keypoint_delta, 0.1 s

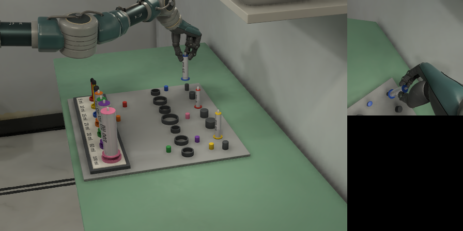R 22 677 1716, 1 100 0, 78 -1 63, 11, tips 15 32 124, 24 57 126, 6 59 125, -10 43 56, -22 42 51. Camera 805, -1 46 89, 100 2 0

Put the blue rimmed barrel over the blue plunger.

R471473488508499506491499492t502514496i499492497m500494498r500500500l501499500
